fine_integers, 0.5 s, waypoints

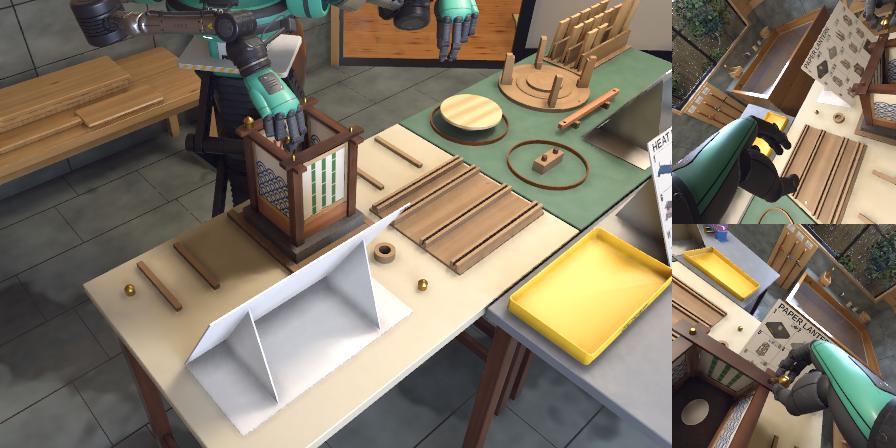R 453 242 310, -3 0 -100, 62 78 -2, 9, tips 18 40 122, 23 64 124, 3 65 123, -10 40 66, -21 39 60. L 172 517 381, 0 0 -100, -96 -29 0, 36, tips 15 -21 124, 24 -72 125, 6 -72 126, -10 -40 66, -21 -39 60. Base. Camera 1399 505 980, -73 -13 -67, -18 98 1
45342,24181,30973,-10244,-29394,113,910,1831,4050,12229,2340,6434,12418,336,6484,12299,-988,4001,6603,-2095,3865,6004,17250,51731,38109,25202,-18718,-10,3592,1482,-2119,12430,2379,-7216,12544,625,-7204,12560,-992,-4023,6609,-2110,-3875,5985,0,0,0

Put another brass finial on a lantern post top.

45233,25259,29767,-10295,-29405,-20,0,1779,5754,11470,2126,5593,12143,388,5614,11950,-995,4003,6564,-2061,3861,6008,17242,51622,38204,25282,-18678,-37,3638,1494,-2126,12431,2376,-7221,12542,622,-7208,12557,-1010,-4000,6495,-2083,-3865,5992,5,2,-2
